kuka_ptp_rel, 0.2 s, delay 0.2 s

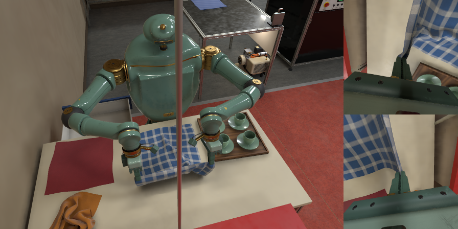R joints 94 43 -75 99 110 -112 0, 583 -220 933, 25 0 -97, 97 -1 25, 3. L joints 101 23 -84 90 111 -109 13, 584 87 933, 24 1 -97, -97 -2 -24, 3. Torso joints 238. Base. Camera 1129 -194 1774, -71 15 -69, 24 97 -2

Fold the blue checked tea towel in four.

R: PTP_REL {A1 -1.57, A2 -1.82, A3 0.65, A4 -4.49, A5 -2.07, A6 1.84, A7 -3.86}
R: GRIP(0.1)
L: PTP_REL {A1 -1.76, A2 -1.64, A3 0.69, A4 -5.05, A5 -1.50, A6 1.47, A7 -4.10}
L: GRIP(0.0)
